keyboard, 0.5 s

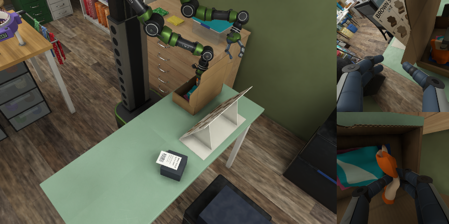R 263 1094 1184, 28 92 29, 63 -40 67, 0, tips 0 -8 143, 12 9 145, -12 7 145. L 444 936 1254, 10 59 -80, -84 49 25, 39, tips 0 29 145, 12 -27 147, -12 -27 147. Base. Camera 1204, 2 77 64, 100 -2 0

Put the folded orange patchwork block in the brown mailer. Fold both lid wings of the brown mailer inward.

R> a20 f21 s20 i1 l1
